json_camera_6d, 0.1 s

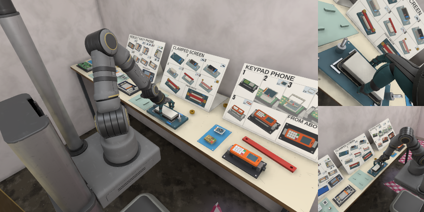R 40 28 1051, 8 80 59, 72 -46 53, 69, tips 12 -1 104, 20 80 106, 6 80 105. Base. Camera 680, -9 -80 -59
{"arm": {"position": [0.040, 0.028, 1.051], "rotation": [-0.692, -0.386, 0.610, 0.718, -0.457, 0.525], "gripper": 0.069, "thumb": [0.012, -0.001, 0.104], "index": [0.020, 0.080, 0.106], "middle": [0.006, 0.080, 0.105]}, "base": [0.000, 0.000, 0.000]}

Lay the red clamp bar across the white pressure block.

{"arm": {"position": [0.040, 0.018, 1.043], "rotation": [-0.692, -0.386, 0.610, 0.718, -0.457, 0.525], "gripper": 0.069, "thumb": [0.012, -0.001, 0.104], "index": [0.020, 0.080, 0.106], "middle": [0.006, 0.080, 0.105]}, "base": [0.000, 0.000, 0.000]}
